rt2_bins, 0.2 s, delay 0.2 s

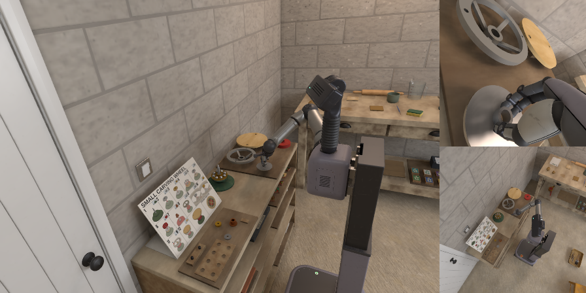R 442 -292 68, 0 0 -100, 53 -85 0, 17, tips 13 23 104, 21 53 106, 4 52 106, -9 34 49. Base. Camera -53 1057 976, 45 -76 -47, -88 -46 -11

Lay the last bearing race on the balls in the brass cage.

0 154 150 142 128 129 134 251 128 128 128 128 128 128 128 128 128 128 128 128 128 128 128
